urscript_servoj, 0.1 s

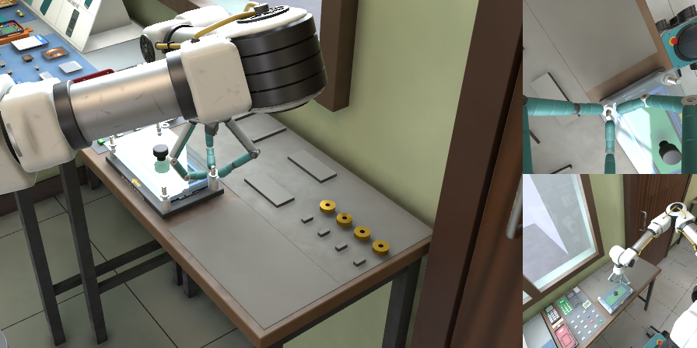R joints 113 27 -114 123 94 -69 -33, 489 -16 22, 0 0 -100, -58 81 0, 22, tips 0 -17 167, 15 9 168, -15 9 168. Torso joints 266. Base. Camera 42 -926 782, 42 69 -59, 86 -51 1
servoj([1.9700, 0.4650, -1.9820, 2.1435, 1.6393, -1.2078, -0.5823])
rq_move(223)
set_thumb([0.000, -0.017, 0.167])
set_index([0.015, 0.009, 0.168])
set_middle([-0.015, 0.009, 0.168])
set_torso([0.266])
set_base([0.000, 0.000, 0.0000])

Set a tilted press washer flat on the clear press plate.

servoj([1.9949, 0.4664, -1.9591, 2.1451, 1.6770, -1.2259, -0.5851])
set_index([0.014, 0.009, 0.167])
set_middle([-0.014, 0.009, 0.168])
set_base([0.000, 0.000, -0.0001])
